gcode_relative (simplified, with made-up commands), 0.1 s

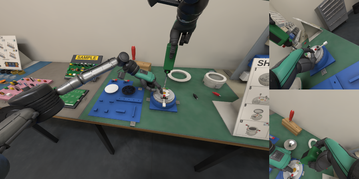R 629 -60 1042, 2 3 -100, 99 -14 2, 36, tips 16 19 125, 24 70 125, 6 70 126, -10 43 56, -22 42 51. L 592 19 840, -1 -20 -98, 1 98 -20, 0, tips 33 -78 95, 29 -110 121, 5 -40 64, -10 -38 59, -22 -37 55. Base. Head 11 27. Camera 198 17 1199, 74 16 -66, 18 -98 -5

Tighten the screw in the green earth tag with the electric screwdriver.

T1 G91 G1 X0.0 Y-0.1 Z-2.1 A0.0 B0.0 C0.0 S21.2
